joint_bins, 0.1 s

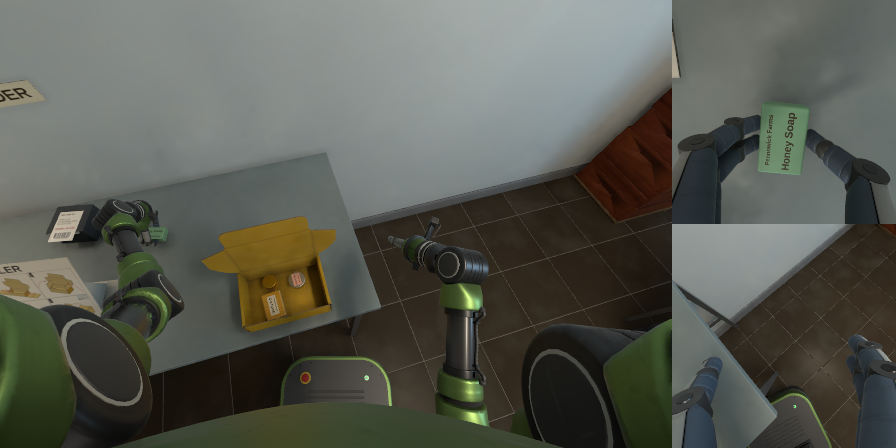R joints 6 -22 131 31 -72 95, 440 -223 198, 47 -21 -86, -37 -93 2, 126, tips 0 -75 145, 12 74 147, -12 74 147. L joints 41 29 52 26 -45 125, 566 617 51, 0 16 -99, 100 3 1, 40, tips 0 28 145, 12 -29 146, -12 -29 147. Torso joints 715. Base. Head 0 60. Camera 100 2 924, 50 0 -87, 0 -100 0

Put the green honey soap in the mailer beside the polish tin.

128 128 128 128 128 128 255 128 128 128 128 128 128 128 128 128 126 120 143 134 115 124 50 128 128 128 128 128 128 128 128 128 128 128 128 128 128 128
